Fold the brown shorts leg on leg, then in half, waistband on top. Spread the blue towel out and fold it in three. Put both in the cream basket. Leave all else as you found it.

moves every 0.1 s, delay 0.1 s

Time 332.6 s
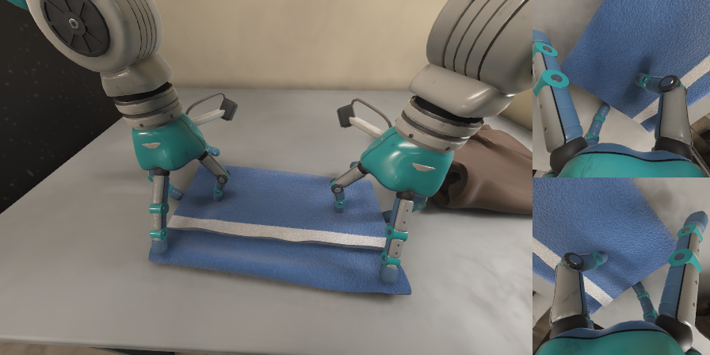C543 R533561293487599502598513486054t500466623i592500612m500533623r406500610e584451295 L470559302512599499598487486054t500533623i596500608m500466623r404500608e414455296 E500543

hold
R498501499500500499500t500504500m500496500r498500498 L502500499500500501500t500496500m500505500
R496502499500500498500 L503501499500500502500
R496502500t500504500 L503501498t500496500
R497501500499500501500t500504501m500496501 L503500498499500499500t500496500m500504500
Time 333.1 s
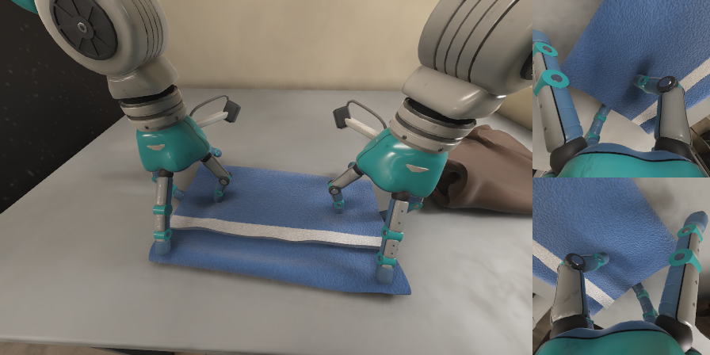C543 R532561294489599502598511486048t500470623i592500612m500531622r406500611e583451296 L471560302511599499598489486047t500530623i596500608m500470623r404500608e415455296 E500543

R497501499500499502500t500503501 L503500498t500496500m500504500
R497501499t500504501m500496501 L503501499500500499500t500496500m500505500
R497502499500500502500t500504500m500496500 L503500499500500498500
R497502499t500505500m500495500 L503500498t500497501m500504501
R497502499500500502500t500504500m500495500 L503500498499500498500t500497501m500505500
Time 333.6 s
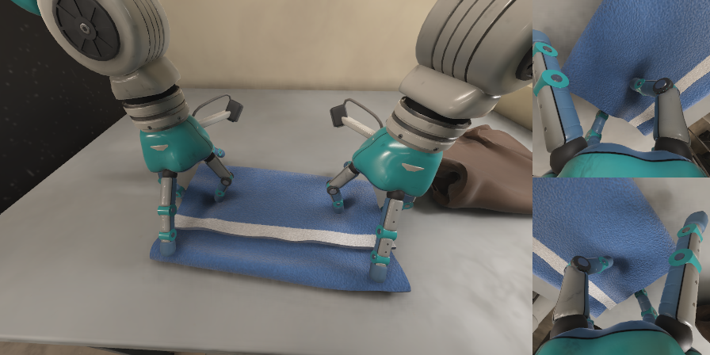C543 R531561294486599502598514486036t500476623i592500612m500526623r407500611e583451296 L473560301514599498598486486036t500524622i596500608m500475623r404500608e415456296 E500543

R497502499500500503500t500504500 L503500499499500497500t500497501m500505500
R498501499500500504500t500503501m500496501e502502500 L503501499500500497500t500496501m500505500
R498501499500500504500t500503501m500496501e502502500 L503501498500500496500t500496500m500505500
R497501499500500504500t500503501e508508499 L503500498499500495500t500496500m500505500
R497502499501500505500t500504500m500495500e510509499 L502500499499500495500t500496500m500505500
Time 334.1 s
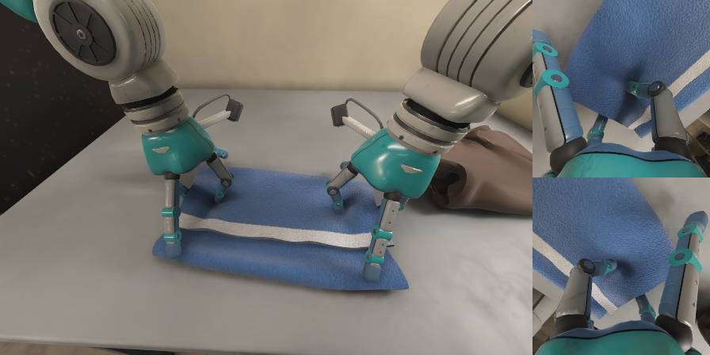C543 R529561294480598503597520486023t500483623i592500612m500520623r407500611e585452296 L475560301521598498597479486023t500517623i596500608m500481623r404500608e413457296 E500543

Rt500504500m500495500 Lm500505500
Rt500505500 Lt500496500m500505500
Rt500505500m500495500 L500501499t500496500m500506500
Rt500499500m500495500 Lt500495500m500506500
Rt500499499m500497500 Lt500500499m500504499
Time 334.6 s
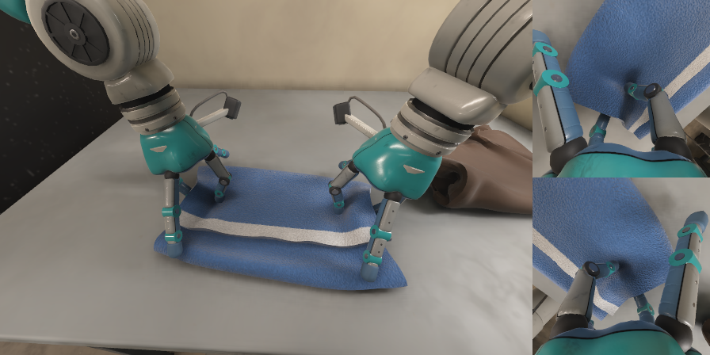C543 R528561294476597504596524487016t500486624i592500612m500516623r407500611e587454295 L475560301524597497596476486015t500515624i596500608m500486624r404500608e411458296 E500543

R500502500t500511495i503500498m500486493r498500498 L500501499t500489494i499500501m500516491r502500502
Rt500521488i501500500m500475483r501500501 Lt500479488i496500503m500528481r503500503
Rt500527483i497500502m500468474r503500503 Lt500472482i494500505m500535472r505500504
Ri494500505m500471476r505500504 Lt500476483m500530475r505500504
R502501499i494500504m500472477r505500504 Li495500504m500530475r505500504
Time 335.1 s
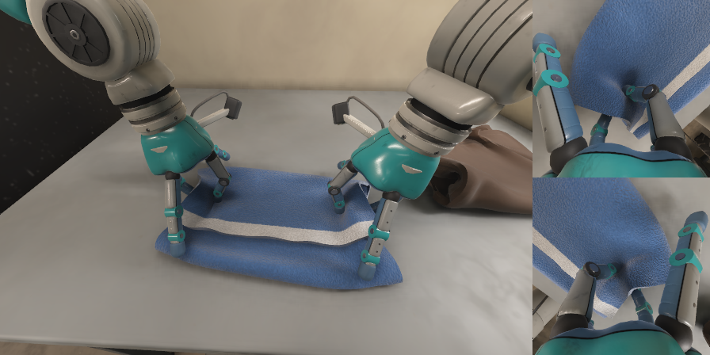C543 R528561294476597504596525487007t500490622i591500613m500510621r409500613e587454295 L476560301524597497596475486005t500510622i592500612m500492621r407500612e411458296 E500543

Ri497500502r505500504 Lt500477484i495500504r505500504
Ri498500501 Li494500504r506500504
Ri495500503r503500502 Li494500504r506500504
Li496500502r506500504
Ri495500503 Li496500502r506500503
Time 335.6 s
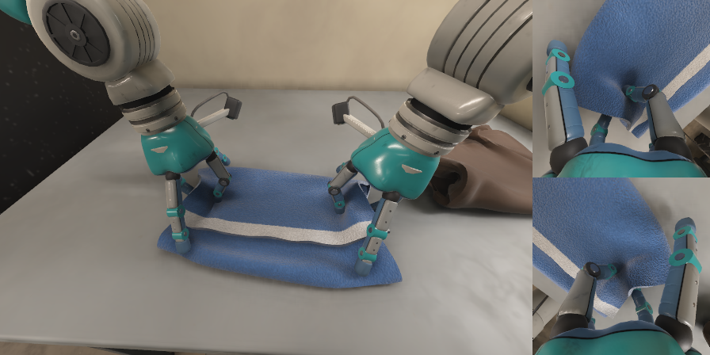C543 R528561294475597504596525487007t500490622i584500618m500510621r415500617e587454295 L476560301524597497596475486005t500510622i584500618m500492621r415500617e411458296 E500543

Ri496500502r501500501 Li496500502r506500503
Li495500503
Ri498500501 Li495500502r505500503
Ri497500501
Li498500501r504500502
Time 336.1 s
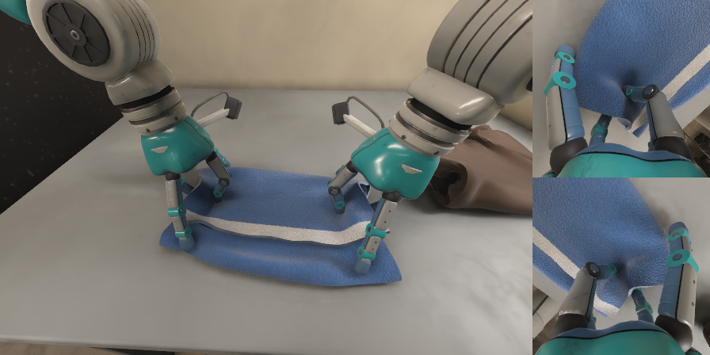C543 R528561294475597504596525487007t500490622i579500620m500510621r416500618e587454295 L476560301524597497596475486005t500510622i578500621m500492621r421500621e411458296 E500543

Li498500501r502500501
Ri498500501
Lr501500500
R502500499r499500499 L499499499
R502496499 L499495499
R502490499499500498500 L499489500500500502500
R501484499 L499483500
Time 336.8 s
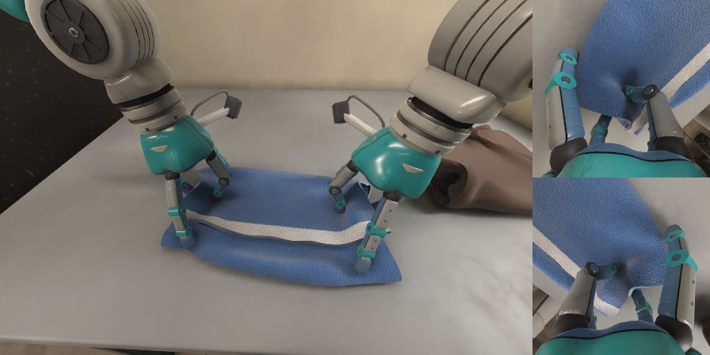C543 R528561294476597504596525487006t500490622i575500622m500510621r418500619e587453295 L476559301524597497596476486005t500510622i576500622m500492621r424500622e411458296 E500543

R500480499500500498500t500522484 L499479499500500502500
R501477499500500497500 L499477499500500502500
R501475499500500497500 L500476500501500502500
R500475499500500497500 L500474500501500503500
R500474499 L500474499500500503500e501480495
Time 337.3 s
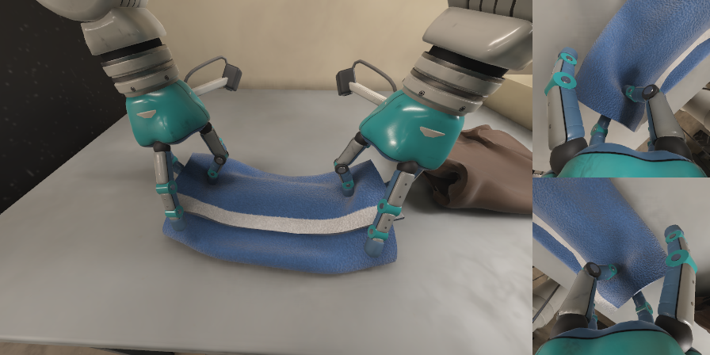C543 R528550294479598503597521487006t500490622i575500622m500510621r419500620e586442292 L476549301521598497597479486005t500510622i575500622m500492621r424500622e410450294 E500543

R500474499500500498500 L500475499500500503500
R500475499499500497500 L500475499
R500477499e499482491 L500476500500500502500
R500479499500500498500 L499478500500500502500
R500482499500500498500 L500481499501500502500
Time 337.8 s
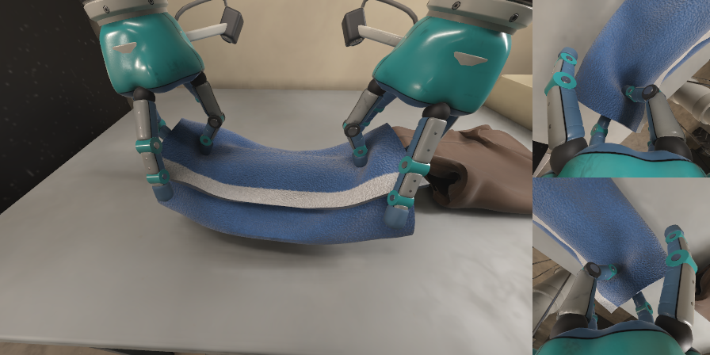C543 R528537294483599502598517486006t500491622i575500622m500510621r419500620e586431288 L476536301517599497598483486005t500510622i575500622m500492622r424500622e409441291 E500543

R500485499 L500485499
R500491499 L499491500500500501500
hold
hold
hold
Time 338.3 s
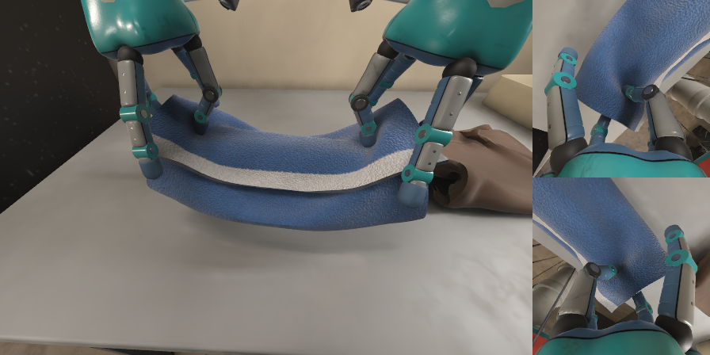C543 R527531294485599502598516486006t500491622i575500622m500510621r419500620e587427285 L476530301515599498598485486005t500510622i575500622m500491622r424500622e408437290 E500543

hold
hold
hold
hold
hold
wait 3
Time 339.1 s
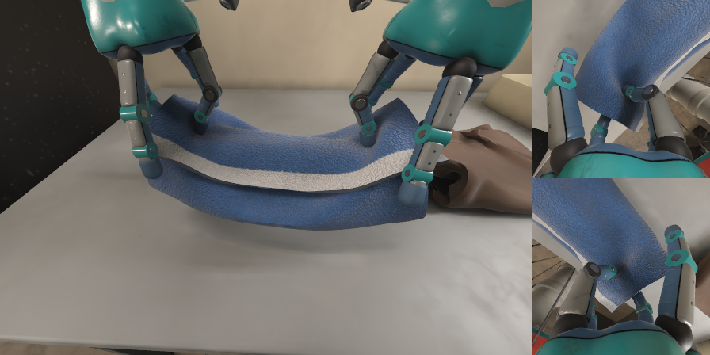C543 R527531294485599502598516486006t500491622i575500622m500510621r419500620e587427285 L476530301515599498598485486005t500510622i575500622m500491622r424500622e408437290 E500543

R505495507500496499500 L505495500500496501500
R509491515500492499500 L511491501500492501500
R512488520500490499500 L515488502500490501500
R514486523501489499500 L517486503500489501500
R514485525501487499500 L519485503500487501500
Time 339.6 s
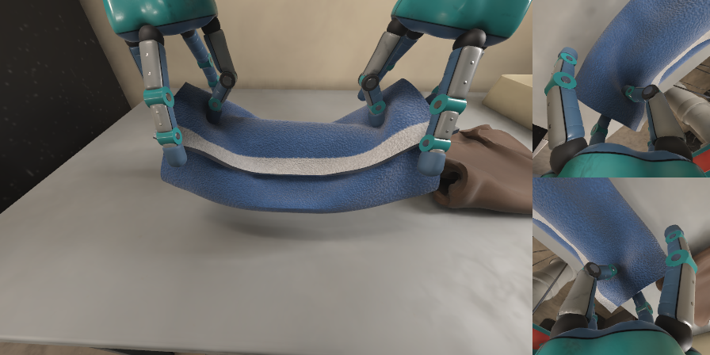C543 R531528301486599500599514498006t500491622i575500622m500510621r419500620e592429284 L481526302514599499599486498005t500510622i575500622m500491622r424500622e412435290 E500543

R516484527501486499500 L521483503500486501500
R517483529501485499500 L522483503500485502500e524487497
R516482529500484499500 L522483503500485502500
R516483529500485498500 L522483504500485501500
R516484528501485498500 L521483504500486501500
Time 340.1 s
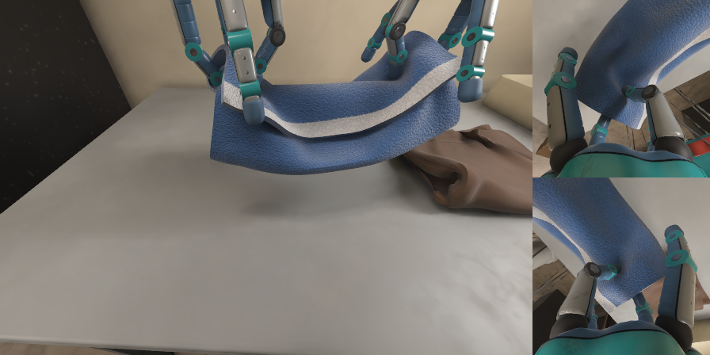C543 R541519317488599497596512524006t500491622i575500622m500510621r419500620e600433282 L492518304512599502596488525005t500509622i575500622m500492621r424500622e424429289 E500543

R515484526501486499500e501503501 L519484503500487501500
R514485524501487499500e499502502 L518486502500488501500
R512487520501489499500e498503503 L515488502500489501500
R509490516500491499500 L512490502500491501500
R505494509 L507494500
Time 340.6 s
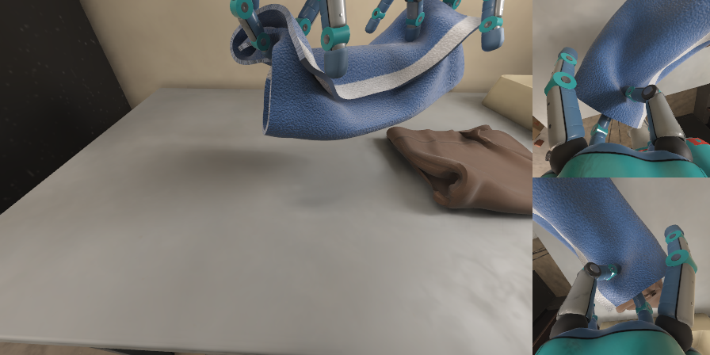C543 R548512330491599495588511546006t500491621i575500622m500510621r419500620e601435283 L502511306509599504588490546004t500509622i575500622m500492621r424500622e434426287 E500543

R502497503 L502497499
hold
hold
hold
hold
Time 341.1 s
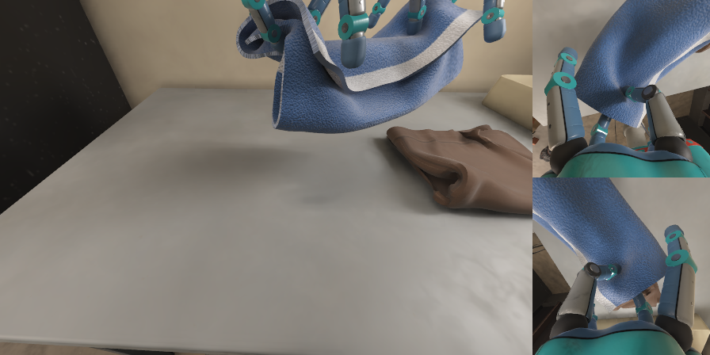C543 R549511332491599495587510548006t500491621i575500622m500510621r419500620e600436284 L504510306509599504587490548004t500509622i575500622m500492621r424500622e436426286 E500543

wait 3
Re494490498
Re487481496
Re483478496
Re482479496
R501499499e481480496
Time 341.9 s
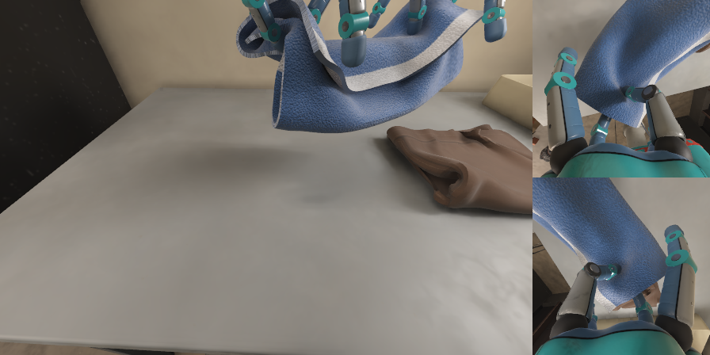C543 R549511332491599495587510548006t500491621i575500622m500510621r419500620e596429283 L504510306509599504587490548004t500509622i575500622m500492621r424500622e436426286 E500543

Re480482496
Re479483496
Re478484496
hold
R501498499501500499500
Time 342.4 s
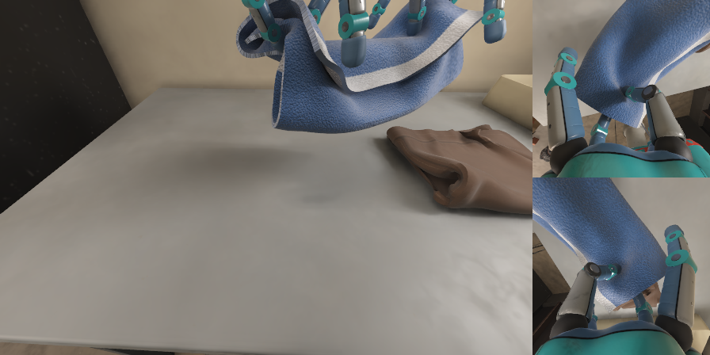C543 R549511332491599495587510549006t500491621i575500622m500510621r418500620e585420281 L504510306509599504587490548004t500509622i575500622m500492621r424500622e436426286 E500543

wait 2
R501499499
hold
B499500499
B492500499
B479500499
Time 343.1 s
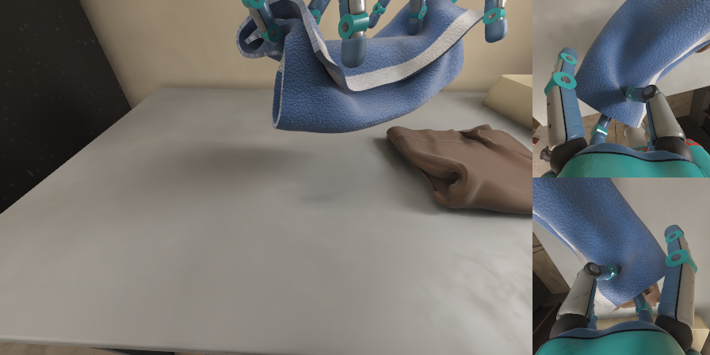C543 R549511332491600495587510549006t500491621i575500622m500510621r418500620e584419280 L504510306509599504587490548004t500510622i575500622m500492621r424500622e436426286 E500543

B466500500
L498497494501500500500 B455500500
B447500500
B444500500
B445500500
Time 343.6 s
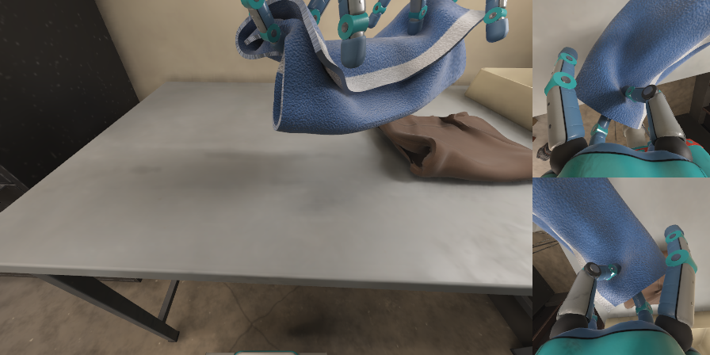C543 R549511332491600495587510549006t500491622i575500622m500510621r418500620e584419280 L504510306509599505587490548004t500510622i575500622m500492621r424500622e436425286 E500543

L499499499 B450500500
B459500500
B471500500
B485500500
B496500497
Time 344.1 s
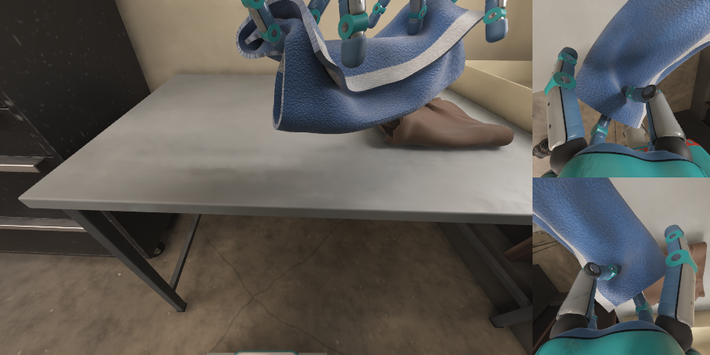C543 R549511332491600496587510549006t500491622i575500622m500510621r418500619e584419281 L504509306509599505587489548004t500510622i575500622m500492621r424500622e436426287 E500543

B500500492
B500500484
B500500477
B501499470
R502499500 B501498464
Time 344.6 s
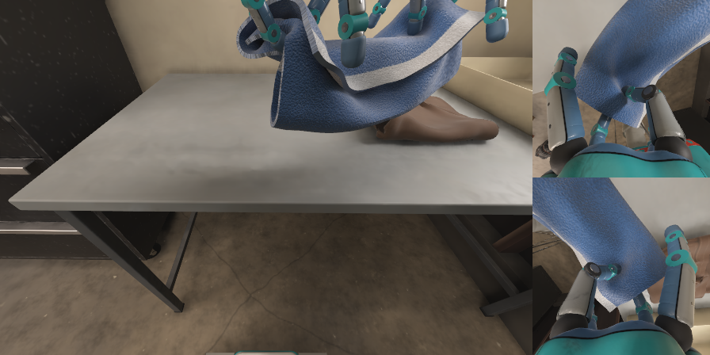C543 R549511332491600495587510549006t500491622i575500622m500510621r418500619e584419281 L504510306509599505587489548004t500510622i575500622m500492621r424500622e436426286 E500543

B501497458
B501496453
L499499498 B500494449
L500499499 B500492445
R502500499 B500490438
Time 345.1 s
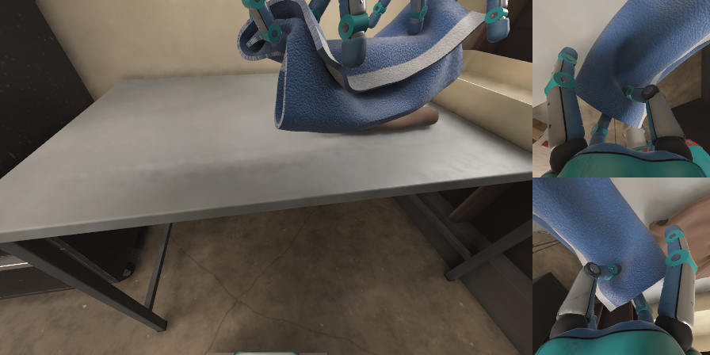C543 R549511332491600495587510549006t500491622i575500622m500510621r418500619e584419281 L504510306509599505587489549004t500510622i575500622m500492621r424500622e436426287 E500543

B500488434
R501499500500501500500 B501486431
R501499500 B501483427
B502480427
B503478421
